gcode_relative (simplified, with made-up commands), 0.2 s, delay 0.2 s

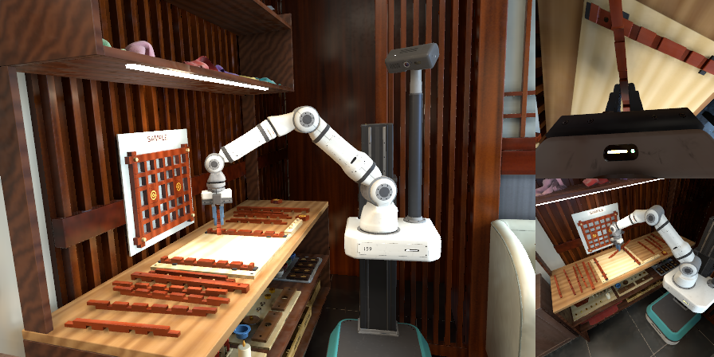R 275 -588 77, 0 0 -100, -36 93 0, 13. Base. Camera 1608 -41 455, -96 -25 -15, -24 97 -5

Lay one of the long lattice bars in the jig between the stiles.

G91 G1 X29.9 Y-5.7 Z-1.7 A-0.5 B-0.2 C-7.6 S0.0
